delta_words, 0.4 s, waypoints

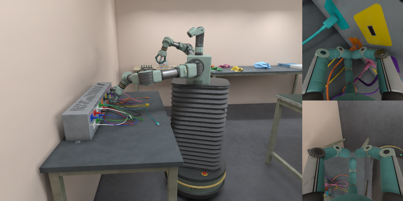R 80 218 1997, -32 92 21, 77 38 -52, 13, tips 0 -14 132, 12 7 132, -13 8 133. L -324 437 1385, -63 78 2, -78 -63 3, 3, tips 0 5 132, 6 -5 133, -5 -15 134. Base. Camera 487, 0 30 95, 100 2 0

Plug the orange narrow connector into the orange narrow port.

R left 3 down 1 tipaway 0 close 1t500500499i500500500m500500500 L left 3 near 3 tipaway 0 close 3t500499498i495505497m503514496 B500500500
